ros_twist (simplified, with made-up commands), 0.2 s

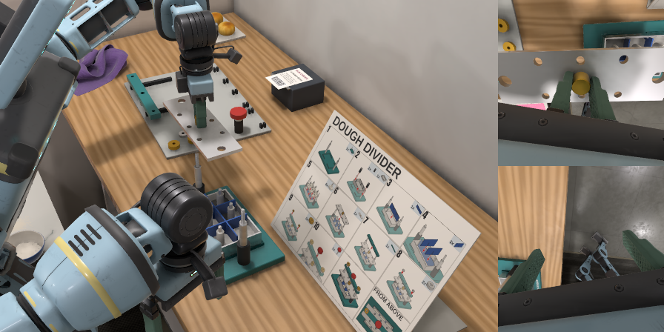R 469 -363 1058, 0 0 -100, -64 -77 0, 110. L 441 184 1042, -1 0 -100, 24 -97 0, 23. Base. Camera 577 -953 1789, -2 79 -61, 100 2 -1

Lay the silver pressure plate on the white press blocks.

right_twist: {linear: {x: 0.000, y: 0.000, z: 0.000}, angular: {x: 0.00, y: 0.00, z: 0.00}}
right_gripper: {position: 0.110}
left_twist: {linear: {x: 0.069, y: -0.211, z: 0.067}, angular: {x: 0.02, y: -0.02, z: 0.06}}
left_gripper: {position: 0.000}
cmd_vel: {linear: {x: 0.000, y: 0.000}, angular: {z: 0.00}}
